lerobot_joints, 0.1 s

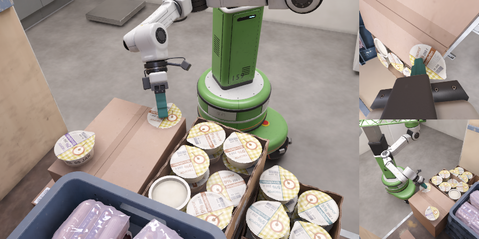R joints 139 80 -91 91 -76 61 -134, 445 -524 401, 57 -11 -81, -80 14 -58, 0. Torso joints 330. Camera 1113 -672 1036, -69 20 -70, 34 94 -6
{"j1.pos": 138.6, "j2.pos": 80.5, "j3.pos": -91.0, "j4.pos": 90.6, "j5.pos": -76.1, "j6.pos": 61.5, "j7.pos": -133.7, "grip.pos": 0, "t1.pos": 330.5}

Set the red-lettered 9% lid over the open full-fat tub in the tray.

{"j1.pos": 139.5, "j2.pos": 80.0, "j3.pos": -90.4, "j4.pos": 91.2, "j5.pos": -75.4, "j6.pos": 61.7, "j7.pos": -134.1, "grip.pos": 43, "t1.pos": 330.1}
